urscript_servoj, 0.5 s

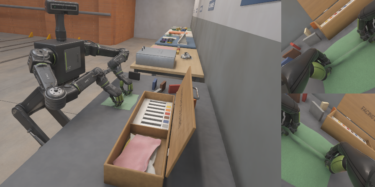R joints 65 36 -76 125 35 -85 76, 439 -50 814, 3 10 -99, 99 15 5, 0, tips 16 45 121, 21 58 124, 5 61 124, -12 57 121, -28 59 109. L joints 76 47 -89 131 37 -80 88, 430 115 814, 5 -10 -99, -100 2 -5, 0, tips 16 -43 121, 21 -58 124, 5 -59 124, -12 -58 122, -28 -58 109. Torso joints 309. Base. Camera 896 -1042 1357, -27 88 -39, 94 32 7
servoj([1.1267, 0.6201, -1.3289, 2.1729, 0.6065, -1.4798, 1.3295]) # right
rq_move(255) # right
set_thumb([0.016, 0.045, 0.121]) # right
set_index([0.021, 0.058, 0.124]) # right
set_middle([0.005, 0.061, 0.124]) # right
set_ring([-0.012, 0.057, 0.121]) # right
set_little([-0.028, 0.059, 0.109]) # right
servoj([1.3250, 0.8273, -1.5599, 2.2833, 0.6403, -1.3963, 1.5413]) # left
rq_move(254) # left
set_thumb([0.016, -0.043, 0.121]) # left
set_index([0.021, -0.058, 0.124]) # left
set_middle([0.005, -0.059, 0.124]) # left
set_ring([-0.012, -0.058, 0.122]) # left
set_little([-0.028, -0.058, 0.109]) # left
set_torso([0.309])
set_base([0.000, 0.000, 0.0000])

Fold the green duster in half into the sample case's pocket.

servoj([1.1310, 0.6195, -1.3248, 2.1739, 0.6207, -1.4878, 1.3274]) # right
set_thumb([0.017, 0.051, 0.118]) # right
set_index([0.021, 0.053, 0.122]) # right
set_middle([0.005, 0.057, 0.123]) # right
set_ring([-0.012, 0.058, 0.121]) # right
set_little([-0.028, 0.060, 0.109]) # right
servoj([1.3280, 0.8291, -1.5548, 2.2906, 0.6571, -1.4058, 1.5442]) # left
rq_move(255) # left
set_thumb([0.017, -0.050, 0.118]) # left
set_index([0.021, -0.051, 0.122]) # left
set_middle([0.005, -0.058, 0.123]) # left
set_ring([-0.012, -0.055, 0.120]) # left
set_base([0.000, 0.000, -0.0002])
